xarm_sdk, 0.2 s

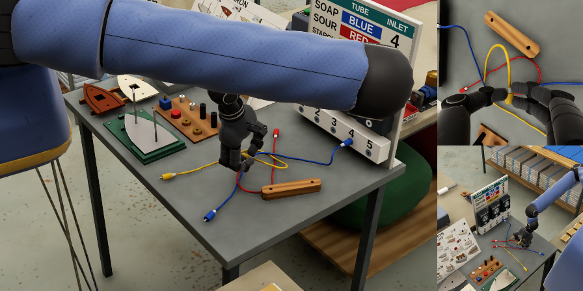R 618 -52 885, 34 11 -94, -87 -34 -35, 5, tips 0 -16 159, 15 10 159, -15 14 162. Camera -26 -1113 1827, 38 72 -59, 89 -46 0
arm.set_servo_cartesian([617.8, -51.6, 885.3, -159.3, -0.9, -69.3])
arm.set_gripper_position(30)
arm.move_thumb(0.0, -15.9, 159.5)
arm.move_index(15.2, 10.1, 159.4)
arm.move_middle(-15.2, 13.9, 161.6)

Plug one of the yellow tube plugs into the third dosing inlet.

arm.set_servo_cartesian([658.3, -48.9, 886.3, -158.9, 5.6, -86.9])
arm.set_gripper_position(0)
arm.move_thumb(0.0, 0.6, 148.6)
arm.move_index(15.2, -0.7, 153.2)
arm.move_middle(-15.2, -3.0, 152.4)
